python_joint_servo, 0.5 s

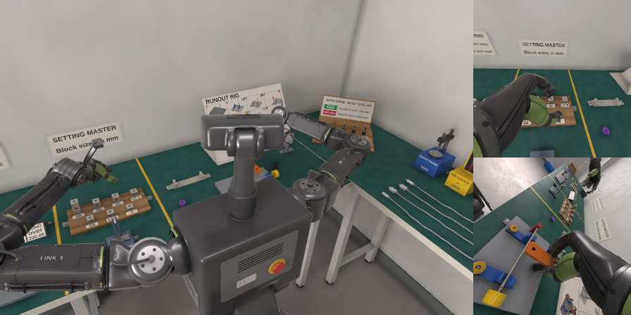R joints 92 72 -85 98 123 -71 -70, 450 -290 125, 18 4 -98, 1 100 4, 23, tips 15 27 124, 24 64 126, 6 65 125, -10 42 56, -22 42 51. L joints 124 73 -116 119 80 -43 81, 498 221 204, 16 -62 -77, -97 -25 -1, 40, tips 15 -19 124, 23 -74 125, 6 -74 125, -10 -40 66, -21 -39 60. Torso joints 369. Base. Camera -451 290 882, 71 -41 -57, -48 -87 2
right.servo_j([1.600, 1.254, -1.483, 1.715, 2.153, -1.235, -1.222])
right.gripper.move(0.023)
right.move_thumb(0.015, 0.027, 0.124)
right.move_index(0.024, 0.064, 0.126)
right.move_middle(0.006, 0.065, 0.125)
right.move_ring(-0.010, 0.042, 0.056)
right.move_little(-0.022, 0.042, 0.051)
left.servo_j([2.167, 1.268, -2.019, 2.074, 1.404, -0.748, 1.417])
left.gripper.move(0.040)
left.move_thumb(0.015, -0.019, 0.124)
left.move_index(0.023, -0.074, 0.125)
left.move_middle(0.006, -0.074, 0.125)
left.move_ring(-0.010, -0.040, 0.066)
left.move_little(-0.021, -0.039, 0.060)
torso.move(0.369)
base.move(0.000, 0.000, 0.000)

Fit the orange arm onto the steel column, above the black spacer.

right.servo_j([1.597, 1.257, -1.490, 1.717, 2.153, -1.227, -1.229])
right.gripper.move(0.008)
right.move_thumb(0.017, 0.045, 0.119)
right.move_index(0.022, 0.055, 0.123)
right.move_middle(0.006, 0.058, 0.122)
right.move_little(-0.021, 0.041, 0.051)
left.servo_j([2.167, 1.268, -2.019, 2.074, 1.403, -0.748, 1.417])
left.gripper.move(0.041)
left.move_middle(0.006, -0.075, 0.125)
left.move_little(-0.021, -0.039, 0.059)
